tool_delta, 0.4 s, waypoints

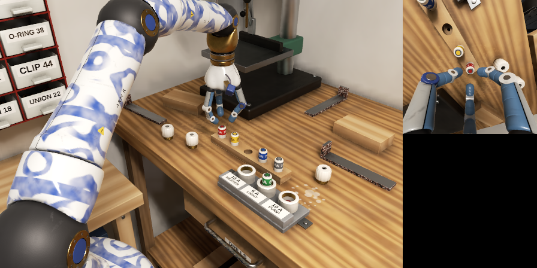R 39 479 857, 0 100 -1, -93 0 36, 33, tips 0 -24 147, 21 12 147, -21 12 147. Base. Camera 1445, -2 53 85, 100 4 0

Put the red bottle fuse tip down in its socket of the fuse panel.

R500501535500499500499t500500500i500500500m500500500 B500500500
